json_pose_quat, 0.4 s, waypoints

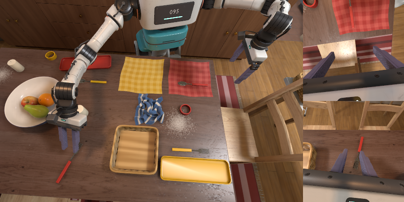R 653 -594 124, 59 -31 -75, -47 -88 0, 40. L 472 249 178, 0 0 -100, -96 29 0, 128. Base. Camera 806 -286 754, -41 12 -90, 24 97 2
{"right": {"position": [0.653, -0.594, 0.124], "rotation": [0.085, 0.907, -0.225, 0.346], "gripper": 0.040}, "left": {"position": [0.472, 0.249, 0.178], "rotation": [0.001, 0.594, -0.804, 0.000], "gripper": 0.128}, "base": [0.000, 0.000, 0.000]}

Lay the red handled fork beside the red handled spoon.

{"right": {"position": [0.701, -0.659, 0.050], "rotation": [0.109, 0.888, -0.278, 0.350]}}
